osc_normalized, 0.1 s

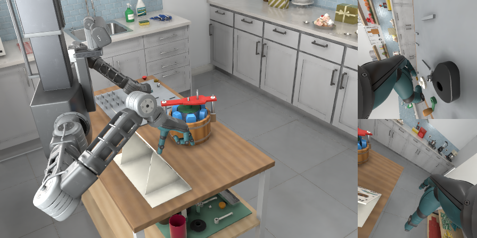R 399 -400 345, 0 0 -100, 98 17 0, 72, tips 15 -12 123, 16 105 124, 7 44 75, -10 40 66. L 348 589 74, -22 81 -54, -97 -21 7, 18, tips 17 -24 106, 17 -70 108, 6 -44 74, -10 -40 65. Base. Camera 266 -1372 1035, 13 85 -51, 98 -18 -6

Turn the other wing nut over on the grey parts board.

[0.000, 0.000, 0.000, 0.000, 0.000, 0.000, -0.49, 0.000, 0.000, 0.000, 0.000, 0.000, 0.000, 0.000, 0.000, 0.000, 0.000, 0.000, 0.000, -0.007, 0.001, -0.020, 0.047, -0.021, 0.038, 0.63, 0.000, 0.000, 0.000, 0.000, 0.000, 0.000, 0.000, 0.000, 0.000, 0.000, 0.000, 0.000, 0.000, 0.000, 0.000]
